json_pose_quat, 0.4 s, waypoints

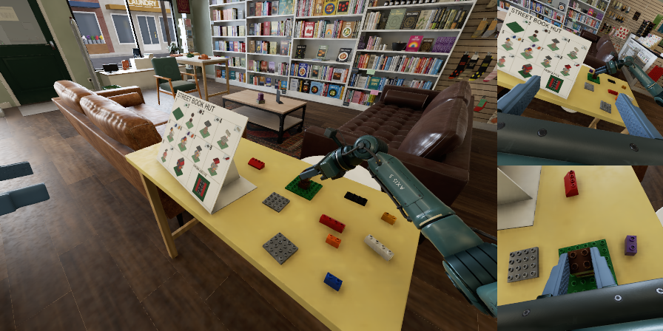R 670 -178 64, 46 56 -69, 77 -63 0, 30. L 325 306 288, 78 -60 -18, -58 -80 13, 110. Base. Camera 118 2 453, 84 2 -55, 3 -100 0
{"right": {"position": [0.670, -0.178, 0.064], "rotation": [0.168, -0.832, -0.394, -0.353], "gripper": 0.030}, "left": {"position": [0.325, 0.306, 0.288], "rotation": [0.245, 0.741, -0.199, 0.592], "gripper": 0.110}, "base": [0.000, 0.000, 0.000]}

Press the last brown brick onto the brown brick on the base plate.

{"right": {"position": [0.670, -0.178, 0.057], "gripper": 0.000}}
